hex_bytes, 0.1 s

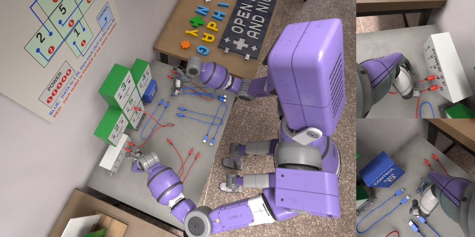R -33 1028 535, -37 67 -64, -16 64 76, 12, tips 17 28 106, 17 66 108, 7 44 74, -10 40 66. L -215 1035 204, -25 66 71, 31 -64 71, 13, tips 18 -28 106, 17 -66 108, 7 -44 74, -10 -40 66. Base. Camera 1094, -1 93 36, 100 1 0

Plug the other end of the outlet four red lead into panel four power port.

800800800800800800E0280080080080080080080080080080080080072C83075B8097F381CDE7800800800800800800800800800800800800800800800
